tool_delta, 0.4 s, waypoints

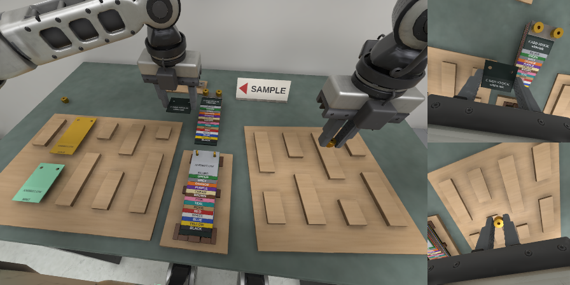R 224 273 222, 0 100 0, 99 0 -10, 17. L -82 289 351, 1 99 10, 99 1 -10, 57. Base. Head 6 52. Camera 377, 0 78 62, 100 0 0

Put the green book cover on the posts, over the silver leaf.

R500500500500500500495 L413543491500499500495 B500500500
